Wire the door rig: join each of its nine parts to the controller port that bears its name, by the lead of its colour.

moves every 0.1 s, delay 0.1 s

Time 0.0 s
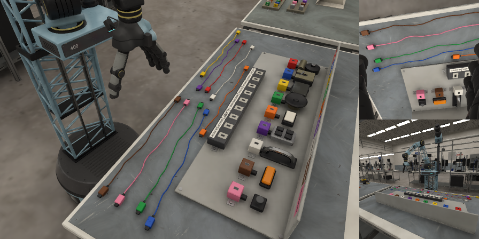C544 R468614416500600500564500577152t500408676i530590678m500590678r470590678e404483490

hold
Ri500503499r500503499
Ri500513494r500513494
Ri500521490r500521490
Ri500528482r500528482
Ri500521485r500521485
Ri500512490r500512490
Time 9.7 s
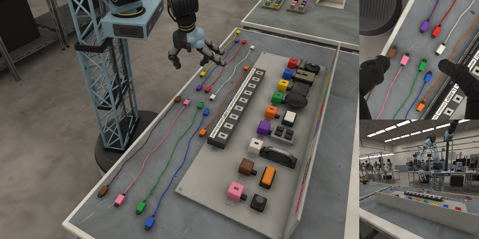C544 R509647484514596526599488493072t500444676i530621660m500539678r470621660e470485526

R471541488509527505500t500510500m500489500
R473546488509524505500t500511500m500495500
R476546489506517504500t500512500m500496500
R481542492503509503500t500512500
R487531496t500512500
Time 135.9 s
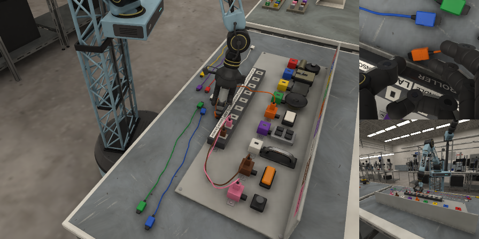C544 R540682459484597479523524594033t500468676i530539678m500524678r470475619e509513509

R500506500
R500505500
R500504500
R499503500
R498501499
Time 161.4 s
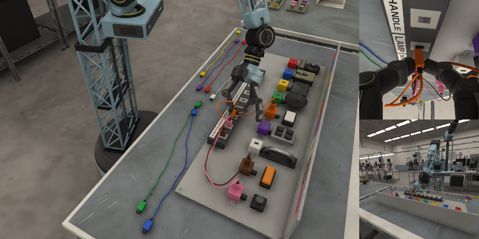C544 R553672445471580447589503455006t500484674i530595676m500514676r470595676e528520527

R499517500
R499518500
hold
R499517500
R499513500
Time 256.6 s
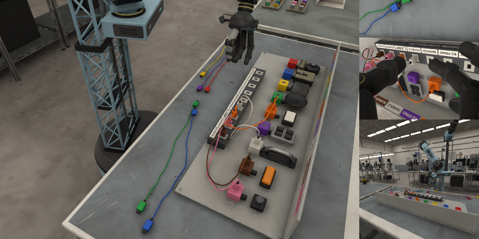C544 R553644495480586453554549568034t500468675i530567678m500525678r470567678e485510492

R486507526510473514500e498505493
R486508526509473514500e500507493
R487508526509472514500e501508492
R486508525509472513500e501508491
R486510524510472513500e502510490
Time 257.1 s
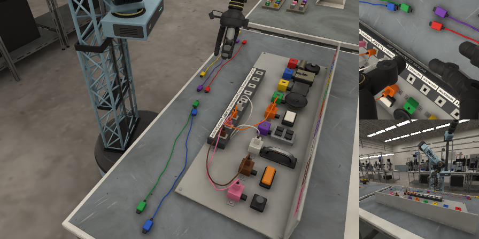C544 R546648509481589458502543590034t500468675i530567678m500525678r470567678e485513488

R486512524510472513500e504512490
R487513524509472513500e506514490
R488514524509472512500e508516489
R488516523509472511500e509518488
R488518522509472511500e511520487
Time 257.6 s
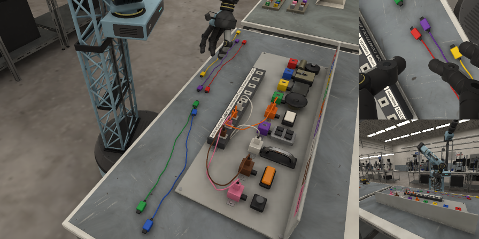C544 R539655521481591463449523583034t500468675i530567678m500525678r470567678e487519483

R487523523509471511500e515524488
R487528525509472511500e521528489
R487534526507477508500e527531492
R488537524505485505500e530532496
R490532518502492503500e527526499
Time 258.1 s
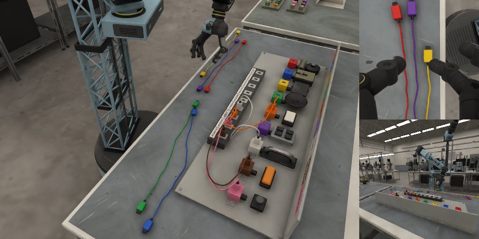C544 R533669533482593467414502552034t500468675i530567678m500525678r470567678e497532478

R494522511
R497510505
hold
hold
hold
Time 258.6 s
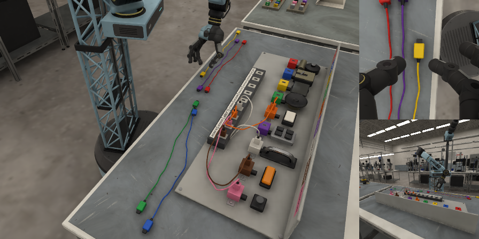C544 R530677537482592467412500548034t500468675i530567678m500525678r470567678e506540478

R499503503502500502500t500501500i500529496m500501500r500529496
R497507505504500505500t500504500i500558479r500558479
R496510505505500507500t500503500i500552480m500496499r500552480
R497512504505499507500t500500501i500532482m500501500r500532481
R497515503503499505500t500502500e508519495
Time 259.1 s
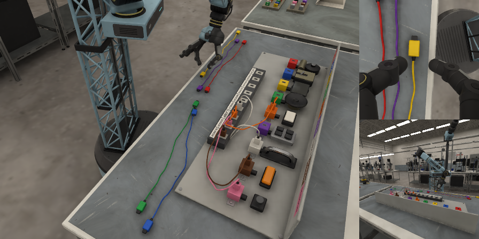C544 R529680539475593471412491547031t500470675i530619662m500524677r470619662e506543477

R499516502e509518497
R500513501r500503497
R500509500r500503497
R502504498t500501500r500503497
R506501497
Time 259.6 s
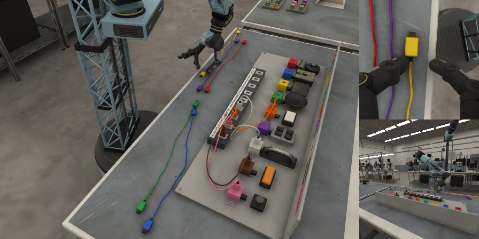C544 R528686540472592473413488547031t500472675i530625657m500526678r470619662e510550475

R508500496r500503497
R507500496r500503497
R504501496499500498500r500503497
R499501496498500496500r500504497
R495501495497500494500t500499501
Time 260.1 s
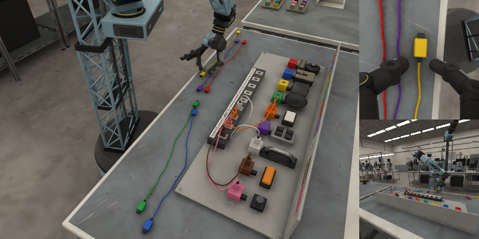C544 R531686538474592472412489547030t500473675i530625657m500526678r470616664e510550475

R494502493497500494500
R493502492497500494500r500505496e495496499
R493502493497500495500r500505496e496497498
R495502496498500497500t500499500r500504496
R498502499
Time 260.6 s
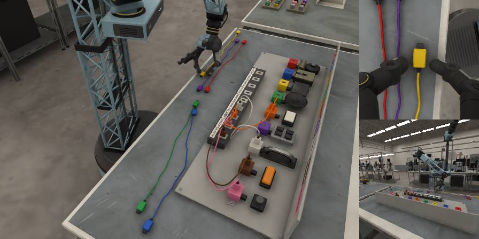C544 R529687535483593467412501547031t500472676i530625657m500526678r470623659e508547475

Rr500503497
hold
R500502500500500500500
Rm500500501
hold
Rt500501501r500502498
Rt500505500m500496500
hold
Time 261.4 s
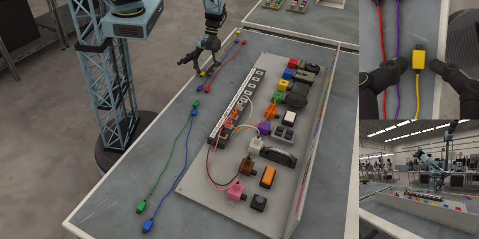C544 R528687535484593467412502547031t500472676i530625657m500525678r470622659e508547476

Rt500506500m500495500
Rt500506500m500496500
Rm500496501
Rt500506499m500496500
Rt500506500m500495500
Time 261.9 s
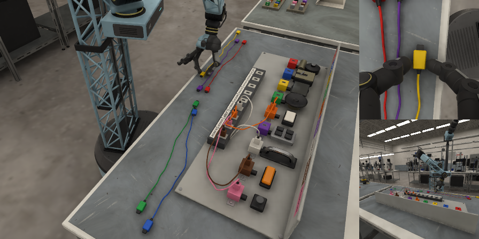C544 R529687534485593466412502547022t500476676i530625657m500521678r470621660e508547476

Rt500503500m500498500
Rt500504498i500499501m500493497r500502498
Rt500509496i500495504m500486494r500499501
Rt500512495i500491507m500480492r500495504
Ri500492507m500482493r500492506
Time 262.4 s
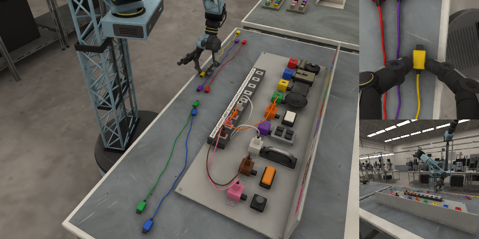C544 R529687534485593466412502547016t500479676i530623658m500518677r470620661e508547476

Ri500492506r500491506
Ri500492506r500492506
Ri500492506r500492505
Ri500492505r500492505
Ri500493504r500496503
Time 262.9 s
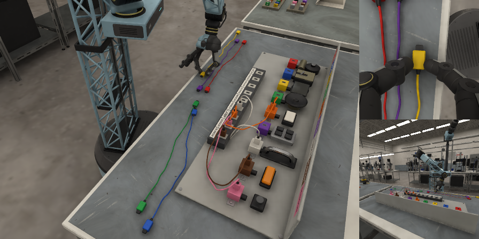C544 R529687534485593466412502547014t500479675i530612667m500517677r470611668e508547476

Ri500497502r500495503
R499500501i500496502
R499490501i500495502r500502499
R500477500t500510496i500497501m500486495e486481501
R501458496500502501500t500506498i500496502m500492497r500509494e472466501
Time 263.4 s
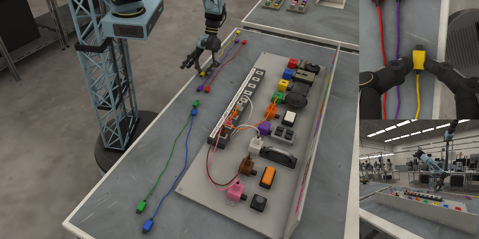C544 R528686535484593467412502547014t500479675i530602673m500517677r470598676e507545476

R501446492501505501500i500495502m500493498e460458502
R501448486501515502500t500507498m500490497e456461500
R502458482501526502500t500508497m500488495r500505497e460473497
R504471482502532502500t500509497i500498501m500486495e469486495
R503480484502534502500t500511496m500484493e475491493
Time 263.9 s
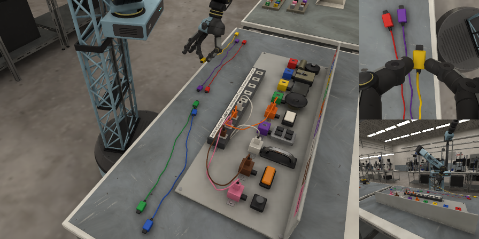C544 R529663530477593472423500563015t500479676i530596676m500518678r470602674e489528476

R502486485502534502500t500512496m500482493e479495493
R502488484501534501500e478496493
R502490483501533501500e476497493
R501491482501533501500e475497493
R501492481501533500500e474496494
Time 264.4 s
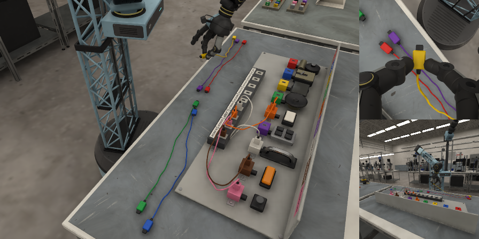C544 R530655522464593493472496596014t500480676i530595676m500517677r470608670e476525473

R501492481501534500500e473495494
R500493481502533500500
R500494481502533500500
R500495480502533499500
R500496480501533499500e469495498
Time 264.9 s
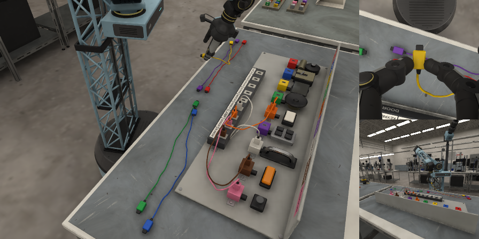C544 R530651514465593515525494597014t500480676i530595676m500517677r470608670e462522470

R500497481501533499500e469496498
R499497481501533499500
R499496481501533499500
R499496481501533499500
R500497481501533498500
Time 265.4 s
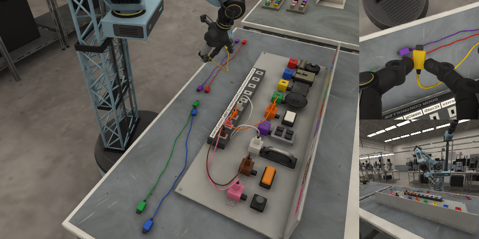C544 R531649503484593534579491561014t500480676i530595676m500517677r470608670e447519471

R501496482501533498500e472490508
R501496483501533498500
R502495484501533498500
R506494487501533498500
R510493494502533498500
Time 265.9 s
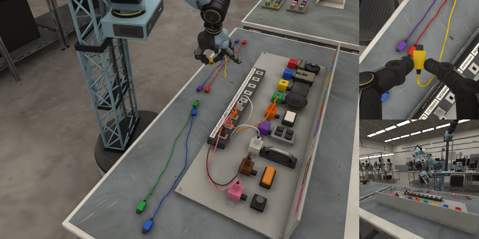C544 R532647494508592539599488506014t500480676i530595676m500517677r470608670e435512476

R515494510503532497500
R520498525504529495500
R531508534505519493500
R541520533506509492500
R546533520505503494500
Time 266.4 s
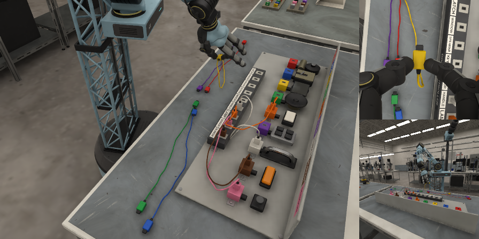C544 R542646501533588533588484456014t500480676i530595676m500517677r470608670e435506483

R545539507502501495500
R541540499
R537539494
R529532492
R520523494
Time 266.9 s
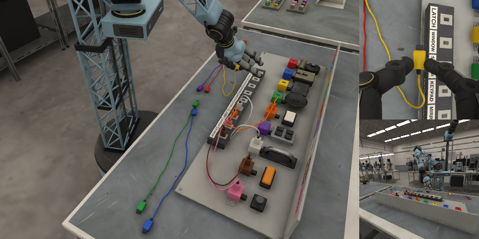C544 R563664504540584536586481452014t500480676i530595676m500517677r470608670e456522469

R510511497
R503504500
Rt500508497i500499500m500487495
Rt500505498m500493498r500499500
hold
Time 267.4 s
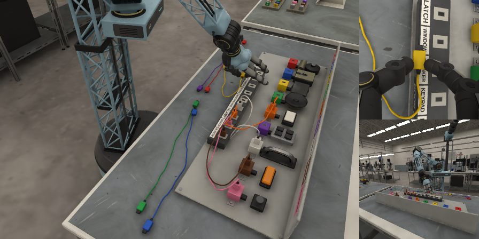C544 R569670503540584536586480452014t500480676i530594676m500517677r470608670e462528466

R503502503t500505498i500501500r500501500
R505503507r500497502
R507506510r500495503
R507509510500501500500
R505509507r500498501
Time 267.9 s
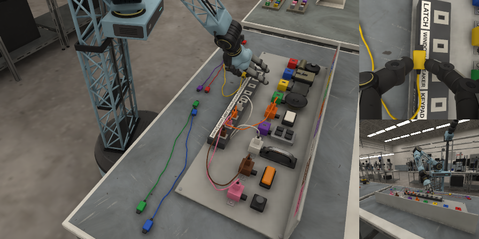C544 R570671504540584536586480453015t500479676i530595676m500518678r470606671e465528466

R503507503r500499500
R501505500
R501505499r500498501
R501505499505499497500r500497501
R500505499511497494500e469543466
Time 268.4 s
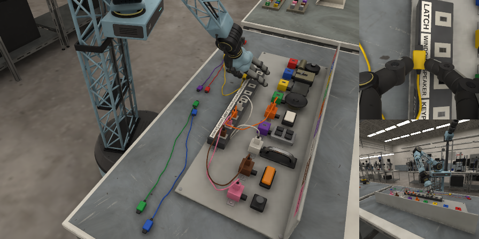C544 R572676506540584536585480452015t500479676i530595676m500518678r470601673e469530466

R498506497515496492500t500506498m500490496r500497501e461557460
R499507498516496491500t500507498m500488495r500496502e462560463
R501506499517496490500t500509497m500485494e464564467
R501506499518497489500t500510497m500483494e467566472
R501508499518496489500t500511496m500482493e472566477
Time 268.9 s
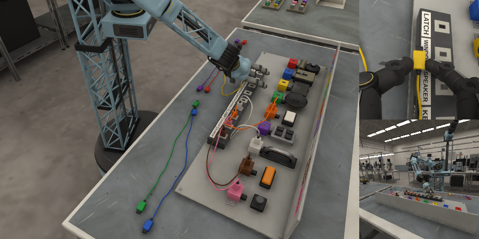C544 R572677506547568556586480452015t500480675i530595676m500518677r470596676e453555450

R502509499518496489500e482561483
R502509500516497491500e491550489
R502507500510498495500e496531494
hold
hold
